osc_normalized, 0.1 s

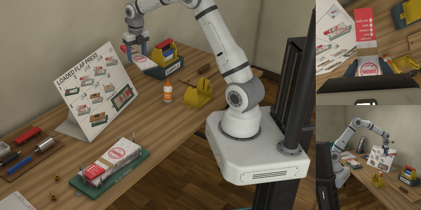R 394 -492 1040, 0 -1 -100, -93 -37 1, 62. Base. Camera 587 1209 1943, -14 -81 -57, -99 17 0

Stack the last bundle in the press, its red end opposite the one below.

[0.083, 0.162, -0.002, 0.002, -0.001, -0.117, -0.06, 0.000, 0.000, 0.000]
